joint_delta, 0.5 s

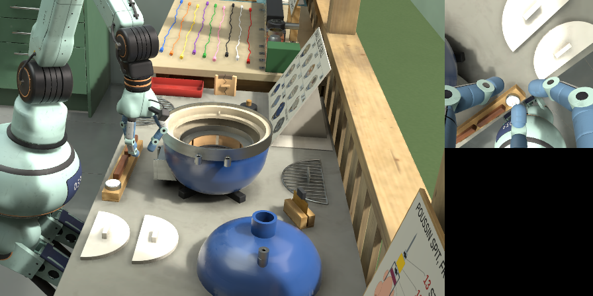R joints 50 3 108 11 62 108, 267 -302 203, 1 1 -100, -96 -29 -2, 29, tips 0 -27 146, 18 10 145, -18 10 146. Torso joints 160. Base. Camera 482 -1634 901, -1 89 -46, 100 5 6

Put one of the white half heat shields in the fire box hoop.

R574602555524358508501t500504501i502502502m498502501 B500500500
